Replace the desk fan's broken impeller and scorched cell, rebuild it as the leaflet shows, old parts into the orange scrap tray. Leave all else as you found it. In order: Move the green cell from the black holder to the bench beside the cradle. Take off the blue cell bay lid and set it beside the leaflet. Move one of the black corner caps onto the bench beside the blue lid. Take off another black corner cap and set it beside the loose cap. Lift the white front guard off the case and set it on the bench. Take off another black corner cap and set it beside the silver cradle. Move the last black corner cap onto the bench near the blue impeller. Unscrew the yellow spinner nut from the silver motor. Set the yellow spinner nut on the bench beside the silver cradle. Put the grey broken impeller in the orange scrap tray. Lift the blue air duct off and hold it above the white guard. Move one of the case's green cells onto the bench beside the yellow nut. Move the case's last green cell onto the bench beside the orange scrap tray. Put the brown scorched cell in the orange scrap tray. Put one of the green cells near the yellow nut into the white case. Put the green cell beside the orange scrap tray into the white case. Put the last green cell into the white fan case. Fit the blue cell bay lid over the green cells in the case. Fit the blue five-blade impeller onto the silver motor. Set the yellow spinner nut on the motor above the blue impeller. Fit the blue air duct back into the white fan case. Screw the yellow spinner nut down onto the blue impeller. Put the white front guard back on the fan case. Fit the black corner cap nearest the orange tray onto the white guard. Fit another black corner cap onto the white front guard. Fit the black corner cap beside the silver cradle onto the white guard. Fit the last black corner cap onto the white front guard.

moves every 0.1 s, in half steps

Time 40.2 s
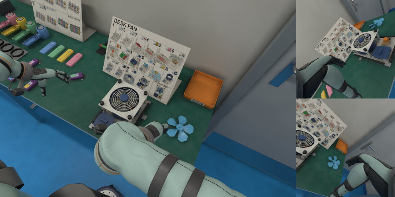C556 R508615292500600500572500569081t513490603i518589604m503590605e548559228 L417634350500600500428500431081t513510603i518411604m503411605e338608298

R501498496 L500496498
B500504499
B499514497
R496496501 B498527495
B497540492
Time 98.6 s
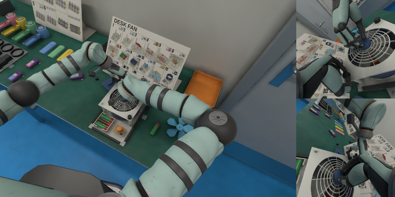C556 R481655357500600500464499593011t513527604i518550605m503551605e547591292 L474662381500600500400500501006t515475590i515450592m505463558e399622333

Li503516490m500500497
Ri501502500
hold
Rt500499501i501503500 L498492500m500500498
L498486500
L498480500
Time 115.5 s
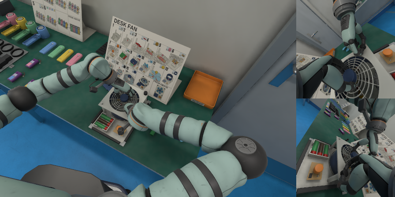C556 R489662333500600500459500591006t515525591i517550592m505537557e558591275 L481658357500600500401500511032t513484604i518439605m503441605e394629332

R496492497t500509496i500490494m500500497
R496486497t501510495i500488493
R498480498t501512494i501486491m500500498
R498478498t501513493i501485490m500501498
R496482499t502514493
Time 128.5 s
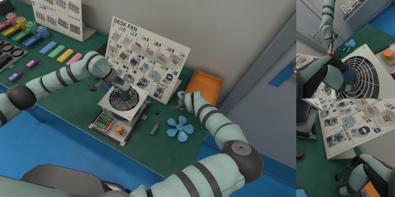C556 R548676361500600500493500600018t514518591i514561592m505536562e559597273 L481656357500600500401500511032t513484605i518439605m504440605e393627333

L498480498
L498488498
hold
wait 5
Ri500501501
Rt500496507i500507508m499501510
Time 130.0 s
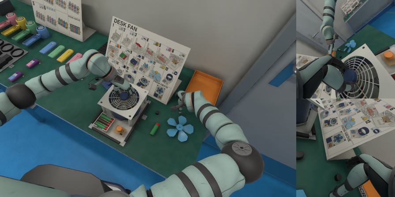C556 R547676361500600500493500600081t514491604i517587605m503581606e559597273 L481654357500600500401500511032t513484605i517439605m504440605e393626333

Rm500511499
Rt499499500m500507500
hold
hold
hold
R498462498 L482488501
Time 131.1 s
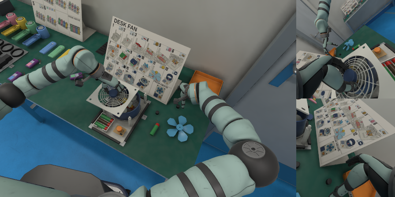C556 R547661361500600500493500600081t513489603i517589604m503590605e558584271 L469652359500600500401500511032t513484604i518439605m504440605e382628334

R466458495500522500500t500511501i500484501m500488500e482452512 L401496514500500498500e413506502
R439476491498538500500t500512501m500489500e483474520 L393500515
R414486492498552500500t500511500i500491500m500489500 L393496517500500500500
R402496492500560500500t500509500i500489500m500488500 L393498515
R398496493502564500500t500510500i500495500m500488500 L395496515
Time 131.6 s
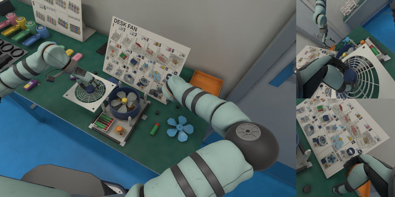C556 R529654360500600500531500595053t513505605i517569606m503573606e552576278 L440652364501600501401501511032t513484604i518439605m504440605e357630333

R396496493500564500500t500510500i500496500m500493500 L409502513
R396498491500564500500t500508500i500497500m500495500 L428508510
R396500491500564500500t500500499i500495499m500498499 L453528505
R396500491498564500500t500500499i500498500m500498500 L477552503
R396502491498564500500t500502500i500498500m500499500 L492576499
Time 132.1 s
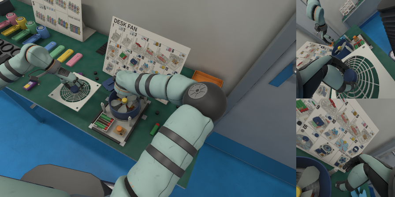C556 R502654358500600501580499560038t513513604i517562605m503564605e532573301 L423659367501600500401501511032t513484604i518439605m504440605e345632328

R398504489498562500500t500509499i500496500m500497500 L498588498
R411504489498554502500t499500500i501500500m500499500 L500578498
R429504490498542502500t499500500 L501556496
R458502494500524500500t500498500i500503500 L503534496
R488500496500508500500 L503518496t501486497i499509498m500504498
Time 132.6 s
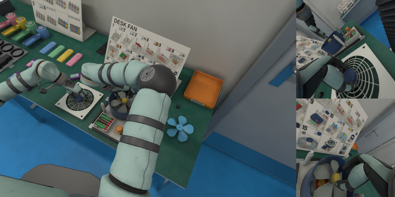C556 R481656357500600500598500520034t512516604i518562605m503562605e510577313 L423677367501600500401501511032t513484604i518439605m504440605e346640323

L503506496t500495499i500503499m500502499
Lt500501500i500499500m500499500
Lt500501500
Lt500501500i500498500m500498500
Lt500502500i500498500m500497500
Lt500505500i500495500m500493500
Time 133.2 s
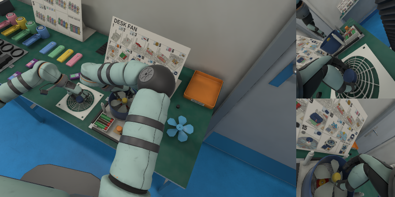C556 R480656357500600500598500519034t513516604i518563605m503563605e510577313 L423679367501600500401501511037t513487604i518437605m504438605e346641323

Lt500509500i500491500m500490500
Lt500506500
hold
hold
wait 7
R503498496 L502496498
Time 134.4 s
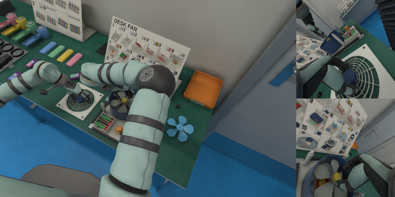C556 R481656357500600500598500519034t513516604i518563605m503563605e510577313 L423679367501600500401501511054t513494604i518428605m504428605e346641323

R505498497
hold
hold
R500496498
R500498498
R500508498
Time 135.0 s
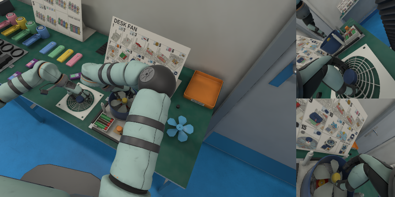C556 R481656357500600500598500519034t513516604i518563605m503563605e510577313 L423679367501600500401501511054t513494604i518428605m504428605e346641323

R503518496500506500500
R502514498502538500500
R502504498502576500500
R500498498500596500500
R498496498500600500500
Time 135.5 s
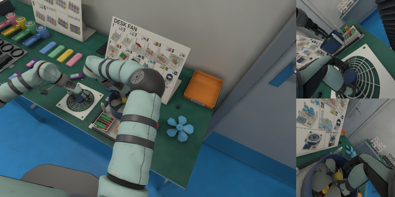C556 R481659357500600500592500461034t513516604i517563605m503563605e505583316 L423679367501600500401501511054t513494604i518428605m504428605e346641323

R500496498500598500500
R501498496500598500500
R501498496502598500500
R503498496502598500500
R503498496500598502500
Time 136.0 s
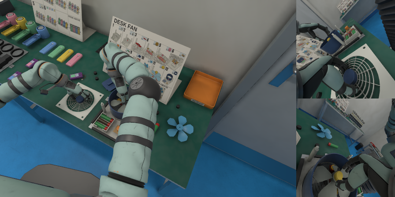C556 R481659357501600500522500402034t513516604i517563605m503563605e503593317 L423679367501600500401501511054t513494604i518428605m504428605e346641323

R503498496500598502500e542548492
R503498496500598500500
R505498495500598500500
R503498494502598502500
R501498496502598502500
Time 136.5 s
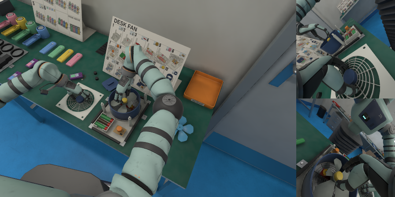C556 R481659357501600500434500425034t513516604i517563605m503563605e521605312 L423679367501600500401501511054t513494604i518428605m504428605e346641323

R501498496502598500500
R500496498502598500500e569562443
R500496498502600502500
R500496498504600503500
R498496498504598501500
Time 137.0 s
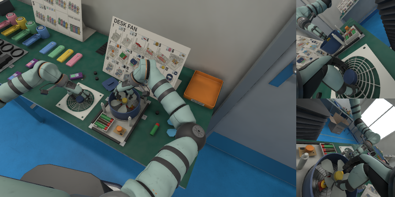C556 R482659357501600499401501511034t513516604i517563605m503563605e539620296 L423679367501600500401501511054t513494604i518428605m504428605e346641323

R498498498504594501500
R498502498504560503500
R496508497502522502500
R498514500
R498516500
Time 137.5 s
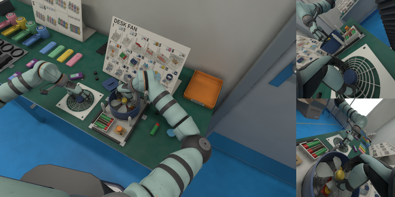C556 R481661357500600500411500546034t513516604i517563605m503563605e544626289 L423679367501600500401501511054t513494604i518428605m504428605e347641323

R498508498
hold
hold
Rt500505500i500495500m500495500
R500498498
Ri500495500m500495500
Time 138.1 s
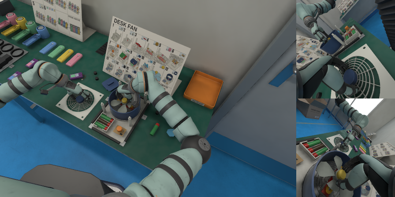C556 R481663357500600500411500545030t513518604i517561605m504560605e544626289 L423679367501600500401501511054t513494604i518428605m504428605e347641323

Rt500503500i500495500m500495500
Rt500503500i500495500m500495500 L500496498
Ri501500500m500495500
Rt500499500i500501500m500495500
Rt500504499i500495499m500499499
Rt501510498i499491498m500497498
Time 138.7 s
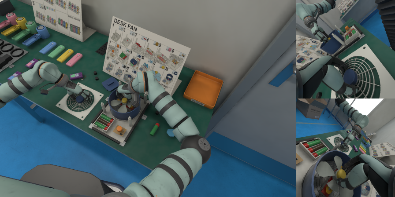C556 R481663357500600500411500545022t513521604i518558606m503554606e544626289 L423679367501600500401501511054t513494604i518428605m504428605e347641323

hold
Rt501510498i500492498
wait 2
R501496496500454500500
R501496496500410500500
R498496500500396500500t501510497i499491497
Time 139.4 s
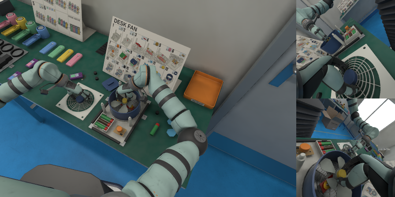C556 R481663357500600500400500503019t514524604i518556606m503553605e541623293 L423679367501600500401500511054t513494604i518428605m504428605e347641323

R498496498500394500500t500511496i499490497m500496498
R498496498500392500500t500513496i499489497
R500496498500392500500t500514496
R500494498502394500500m501496499
R500494498502394498500t500513496
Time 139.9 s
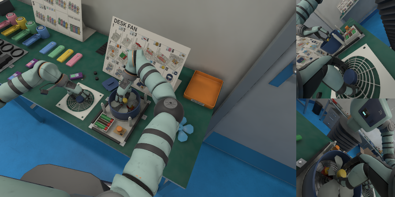C556 R481663357499600500444499417018t513524604i518556606m503553605e522608311 L423679367501600500401501511054t513494604i518428605m504428605e347641323

R500496498503392496500
R501496496502392498500
R501494496500392498500
R501496496501392496500
R503496496502392498500
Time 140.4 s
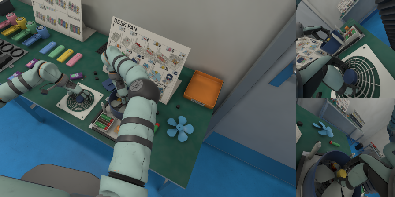C556 R481663357500600500542500409018t513524604i518556606m504553605e503596318 L423679367501600500401501511054t513494604i518428605m504428605e347641323

R503496496502392498500
R503496496500394498500e498466498
R502496498500394498500
R502496498500394500500
R502494498500394500500
